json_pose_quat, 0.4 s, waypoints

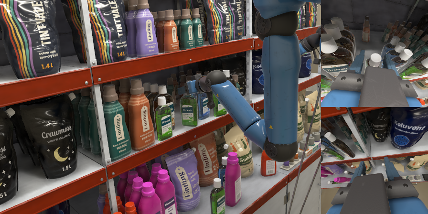R 546 -209 569, 72 35 -60, 44 -90 0, 57. L 520 316 515, 94 14 -32, 15 -99 0, 56. Base. Camera -627 782 810, 92 -27 -28, -31 -95 -8
{"right": {"position": [0.546, -0.209, 0.569], "rotation": [0.101, -0.871, -0.204, -0.434], "gripper": 0.057}, "left": {"position": [0.520, 0.316, 0.515], "rotation": [0.043, -0.810, -0.062, -0.581], "gripper": 0.056}, "base": [0.000, 0.000, 0.000]}

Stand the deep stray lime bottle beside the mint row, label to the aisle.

{"left": {"position": [0.521, 0.313, 0.515], "rotation": [-0.100, -0.806, 0.139, -0.566]}}
